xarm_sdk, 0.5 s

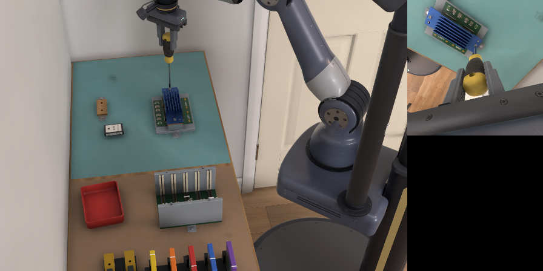R 617 18 221, 0 0 -100, 100 -1 0, 31. Base. Camera -256 1214 1245, 38 -61 -69, -85 -53 0
arm.set_servo_cartesian([617.3, 17.6, 220.6, 179.8, -0.2, 89.4])
arm.set_gripper_position(238)
base.move(0.0, 0.0, 0.0)

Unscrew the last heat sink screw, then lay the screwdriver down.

arm.set_servo_cartesian([618.3, 18.1, 213.1, 179.6, -0.5, 71.0])
arm.set_gripper_position(0)
